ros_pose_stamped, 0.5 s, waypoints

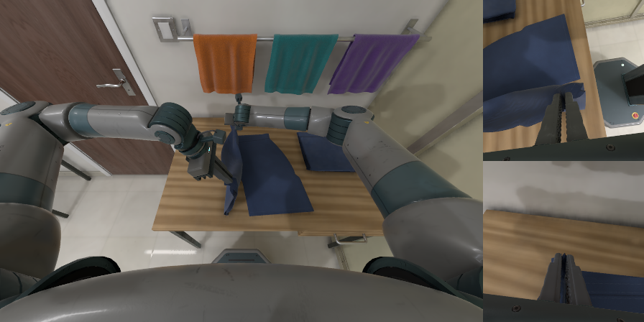R 787 36 896, 65 17 -74, 9 -99 -15, 8. L 394 46 1009, 0 -41 -91, -100 0 0, 8. Base. Head 0 54. Camera 129 1 1483, 58 0 -82, 0 -100 0
right_pose: {position: {x: 0.7868, y: 0.0365, z: 0.8964}, orientation: {x: -0.932, y: -0.015, z: -0.351, w: 0.085}}
right_gripper: {position: 0.0080}
left_pose: {position: {x: 0.3940, y: 0.0463, z: 1.0095}, orientation: {x: 0.691, y: -0.692, z: 0.148, w: 0.146}}
left_gripper: {position: 0.0078}
base: {forward: 0.0000, left: 0.0000, turn_left: 0.000}
head: {pan: 0.001, tilt: 0.951}

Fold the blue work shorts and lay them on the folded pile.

right_pose: {position: {x: 0.7883, y: 0.0001, z: 0.8960}, orientation: {x: -0.933, y: -0.012, z: -0.349, w: 0.088}}
right_gripper: {position: 0.0042}
left_pose: {position: {x: 0.3975, y: -0.0310, z: 1.0096}, orientation: {x: 0.697, y: -0.697, z: 0.120, w: 0.120}}
left_gripper: {position: 0.0071}
base: {forward: 0.0003, left: 0.0000, turn_left: 0.000}
head: {pan: 0.004, tilt: 0.934}
